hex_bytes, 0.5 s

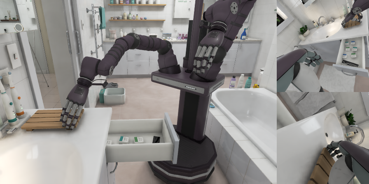R -283 413 681, -38 92 -2, 6 0 -100, 114, tips 14 -35 130, 21 122 133, 4 123 134, -13 119 132, -29 113 116. L 278 191 730, 0 100 0, 67 0 74, 114, tips 15 24 137, 21 -109 141, 4 -109 141, -13 -110 136, -28 -111 118. Camera 564, 0 39 92, 100 0 0

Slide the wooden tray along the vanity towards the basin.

BA18166858008007FF00080C7FD8068017EF7FD8007F18088028087F48008008007FD8018008008007FF000800800800800800800800800800800800800800800800
